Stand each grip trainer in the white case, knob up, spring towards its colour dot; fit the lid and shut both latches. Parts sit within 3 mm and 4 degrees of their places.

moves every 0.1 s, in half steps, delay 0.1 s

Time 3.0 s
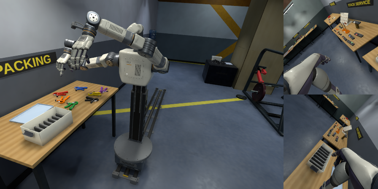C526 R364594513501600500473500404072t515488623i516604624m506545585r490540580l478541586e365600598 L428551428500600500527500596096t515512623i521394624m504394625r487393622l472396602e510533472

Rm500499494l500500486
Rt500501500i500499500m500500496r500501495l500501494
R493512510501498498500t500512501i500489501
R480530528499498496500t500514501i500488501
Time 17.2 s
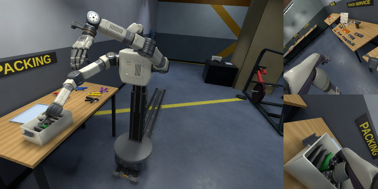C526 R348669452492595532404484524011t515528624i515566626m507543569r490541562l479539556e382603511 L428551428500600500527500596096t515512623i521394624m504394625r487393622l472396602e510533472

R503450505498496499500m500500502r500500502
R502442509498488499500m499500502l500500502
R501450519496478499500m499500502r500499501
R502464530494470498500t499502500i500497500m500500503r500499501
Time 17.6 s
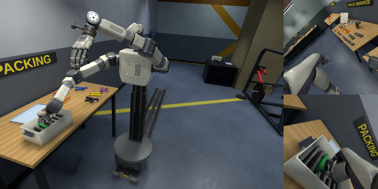C526 R349661453491595530404484521011t515529625i515565626m507543572r490541565l478539559e377600514 L428551428500600500527500596096t515512623i521394624m504394625r487393622l472396602e510533472

R503478540492464498500t500504499i501495499m500500502
R505486543493460496500t500508498i501491498m500500499r500500498l501500498
R506488545493458494500t500503499i500496499m500501500r499500500l501500500
R507488543493460494500t500505499i500495499m500500498r500500499l500500499e457474588
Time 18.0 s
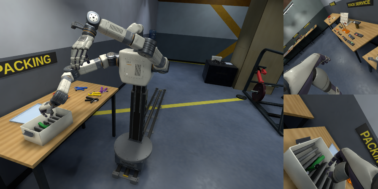C526 R349656459486596524401486499004t515533624i516560625m506543574r490540565l479539559e367597529 L428551428500600500527500596096t515512623i521394624m504394625r487393622l472396602e510533472

R504490545493460494500t500496501i500503501m500500501r500500501l500500501e463472587
R505490543493462494500t500498501r500500501e470472587
R504492545494460492500t500497501e474470586
R505494543494460492500i499502500
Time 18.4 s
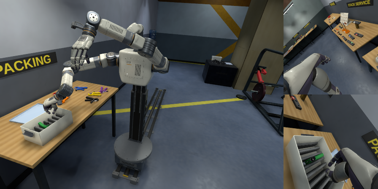C526 R350654467484598515404489473003t515533624i516559625m506543574r490540565l479539559e359592546 L428551428500600500527500596096t515512623i521394624m504394625r487393622l472396602e510532472

R502494544496460493500
R502494544496460493500
R502496544496460491500
R504498545496460491500
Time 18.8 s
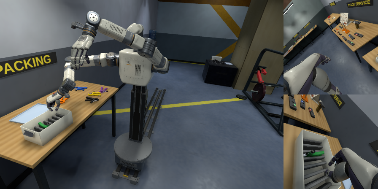C526 R351652475486599508414492449005t515532624i516561625m506544574r490540566l479539559e356586563 L428551428500600500527500596096t515512623i521394624m504394625r487393622l472396602e510533472

R505498543496460491500
R504498545498460491500
R502500544498460491500
R502502544498460491500
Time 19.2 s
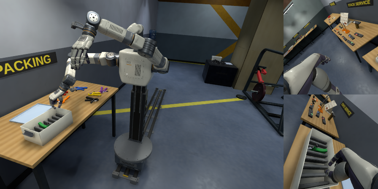C526 R352652484490599503431495428005t515532624i515561625m506544574r490540566l479539559e356580579 L428551428500600500527500596096t515512623i521394624m504394625r487393622l472396602e510533472

R503506542499460489500
R503510542501460490500
R502512538500462492500
R502516532500466492500
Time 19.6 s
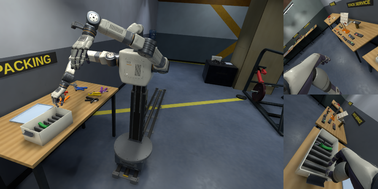C526 R352653493496600501455499410005t515532624i515561625m506544574r490540566l479539559e359572592 L428551428500600500527500596096t515512623i521394624m504394625r487393622l472396602e510533472

R500514521500476494500
hold
hold
R500500500
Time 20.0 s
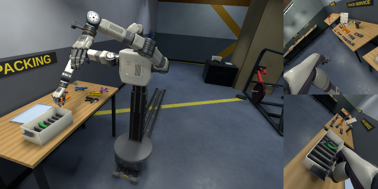C526 R353655497500600500468500405005t515532624i515561625m506544574r490540566l479539559e360571594 L428551428500600500527500596096t515512623i521394624m504394625r487393622l472396602e510533472

hold
R500504500
R500518500
R500534500
R500546500
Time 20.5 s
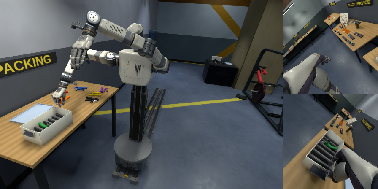C526 R353656497500600500468500405005t515532624i515561625m506544574r490540566l479539559e360571594 L428551428500600500527500596096t515512623i521394624m504394625r487393622l472396602e510533472

R498546499
R498536499
R500522500
hold
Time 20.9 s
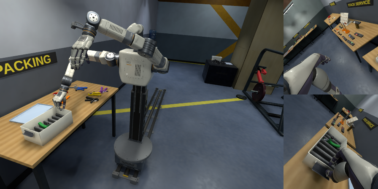C526 R352665497500600500468500405005t515532624i515561625m506544574r490540566l479539559e358574590 L428551428500600500527500596096t515512623i521394624m504394625r487393622l472396602e510533472

hold
hold
R503500513
R506500524499500498500
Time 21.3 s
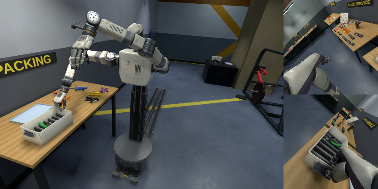C526 R353666497500600500468500405005t515532624i515561625m506544574r490540566l479539559e358574590 L428551428500600500527500596096t515512623i521394624m504394625r487393622l472396602e510533472

R509500534
R511500534
R511500536
R509500534
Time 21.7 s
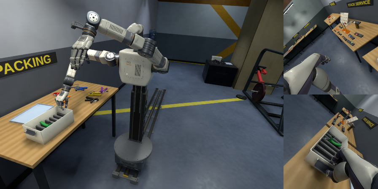C526 R354666503501600499468500405006t515532624i515563625m506544574r490540566l479539559e360571594 L428551428500600500527500596096t515512623i521394624m504394625r487393622l472396602e510533472

R509500534i500498500
R509502534
R511500534
R511500534
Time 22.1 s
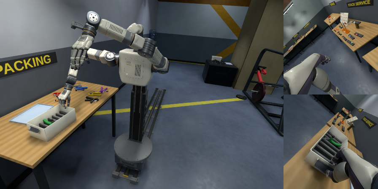C526 R356666509501600499468500405006t515532624i515562626m506544574r490540566l479539559e361568598 L428551428500600500527500596096t515512623i521394624m504394625r487393622l472396602e510533472

R509500534i501497499
R509502534
R509502534
R512500532i500498500
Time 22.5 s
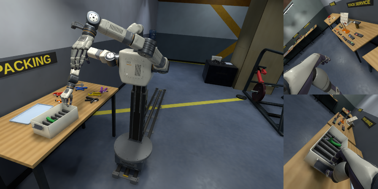C526 R358666516501600499468500405005t515532624i516561625m506544574r490540566l479539559e364565602 L428551428500600500527500596096t515512623i521394624m504394625r487393622l472396602e510533472

R509500534
R509500534500502500500
R509500534
R509500534
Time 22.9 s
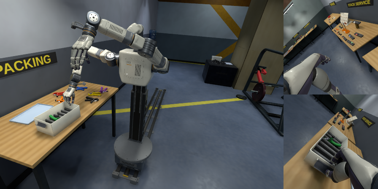C526 R360666522500600499467500405005t515532624i516561626m506544574r490540566l479539559e366563607 L428551428500600500527500596096t515512623i521394624m504394625r487393622l472396602e510533472

R509500534
R509502534
R509502534i499499499
R511500534
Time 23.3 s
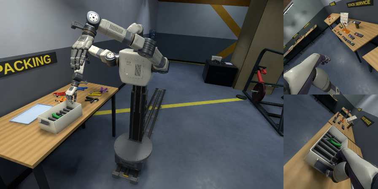C526 R362666529500600499467499406005t515532624i515561626m506544574r490540566l479539559e370561613 L428551428500600500527500596096t515512623i521394624m504394625r487393622l472396602e510533472

R511500534
R509500534
R509500534
R509500534
